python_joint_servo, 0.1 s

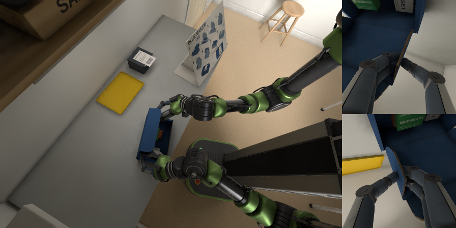R joints -24 -10 113 -43 -73 -45, 549 -101 955, 77 27 -58, -13 96 26, 0, tips 0 -7 144, 12 7 146, -12 7 146. L joints -22 -10 113 -39 -67 -52, 558 92 957, 74 -35 -58, 24 94 -26, 0, tips 0 10 143, 12 -2 144, -12 -6 146. Torso joints 696. Base. Camera 492 170 1617, -2 -39 -92, -98 -17 9
right.servo_j([-0.422, -0.176, 1.980, -0.748, -1.272, -0.793])
right.gripper.move(0.000)
right.move_thumb(0.000, -0.007, 0.144)
right.move_index(0.012, 0.007, 0.146)
right.move_middle(-0.012, 0.007, 0.146)
left.servo_j([-0.378, -0.167, 1.973, -0.675, -1.170, -0.913])
left.gripper.move(0.000)
left.move_thumb(0.000, 0.010, 0.143)
left.move_index(0.012, -0.002, 0.144)
left.move_middle(-0.012, -0.006, 0.146)
torso.move(0.696)
base.move(0.000, 0.000, 0.000)

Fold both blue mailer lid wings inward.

right.servo_j([-0.523, -0.269, 1.905, -0.995, -1.128, -0.419])
right.move_thumb(0.000, 0.014, 0.133)
right.move_index(0.012, -0.014, 0.135)
right.move_middle(-0.012, -0.009, 0.138)
left.servo_j([-0.460, -0.270, 1.906, -0.935, -0.988, -0.528])
left.move_thumb(0.000, -0.010, 0.132)
left.move_index(0.012, 0.013, 0.135)
left.move_middle(-0.012, 0.009, 0.137)
